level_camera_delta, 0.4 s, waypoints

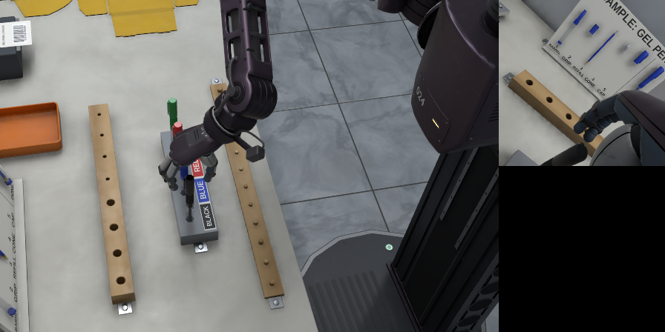R -41 990 716, 0 100 -1, -98 -1 -22, 45, tips 12 11 104, 20 68 105, 5 69 105, -8 33 54, -18 32 49. Base. Camera 1146, 5 80 60, 100 -6 0

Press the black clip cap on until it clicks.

R500493500500500500499t500499500i500499500m500499500r500501501l501500501 B500500500
